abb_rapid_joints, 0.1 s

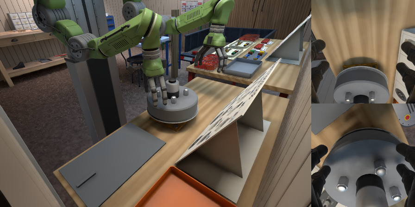R joints -15 -18 57 74 124 145 -9, 452 -94 133, 1 3 -100, -84 55 1, 100, tips 18 -59 148, 18 56 148, -18 63 149, -18 -63 148. L joints 8 2 53 58 124 154 -80, 530 227 167, -3 -14 -99, 98 -18 0, 110, tips 19 63 147, 18 -63 146, -18 -63 147, -18 63 147. Torso joints 790. Base. Camera 829 -531 450, -55 64 -53, 78 63 -5
T_ROB_R: MoveAbsJ [-14.7,-17.7,56.6,73.8,123.8,145.0,-9.3], vmax, fine, tool0;
T_ROB_R: g_MoveTo 99.7;
T_ROB_R: Set_thumb [18.4,-59.5,147.8];
T_ROB_R: Set_index [18.4,56.2,148.0];
T_ROB_R: Set_middle [-18.4,62.6,148.6];
T_ROB_R: Set_ring [-18.4,-62.6,148.5];
T_ROB_L: MoveAbsJ [8.1,2.0,52.7,57.8,123.9,153.6,-79.7], vmax, fine, tool0;
T_ROB_L: g_MoveTo 109.8;
T_ROB_L: Set_thumb [18.5,63.1,146.8];
T_ROB_L: Set_index [18.4,-62.7,146.5];
T_ROB_L: Set_middle [-18.4,-62.8,146.8];
T_ROB_L: Set_ring [-18.4,63.0,146.7];
Set_torso [789.8];
Set_base [0.0,0.0,0.0];

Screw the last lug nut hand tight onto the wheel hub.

T_ROB_R: MoveAbsJ [-8.7,-23.1,56.4,78.9,128.9,141.2,-16.6], vmax, fine, tool0;
T_ROB_R: g_MoveTo 104.9;
T_ROB_R: Set_thumb [18.4,-58.9,147.7];
T_ROB_R: Set_index [18.4,54.2,147.7];
T_ROB_R: Set_middle [-18.4,56.9,148.3];
T_ROB_R: Set_ring [-18.4,-55.9,148.1];
T_ROB_L: MoveAbsJ [8.1,2.2,52.5,57.7,123.9,153.4,-79.6], vmax, fine, tool0;
T_ROB_L: g_MoveTo 110.1;
T_ROB_L: Set_index [18.4,-63.0,146.4];
T_ROB_L: Set_middle [-18.4,-61.9,146.9];
T_ROB_L: Set_ring [-18.4,62.6,146.7];
Set_base [0.2,0.0,0.0];
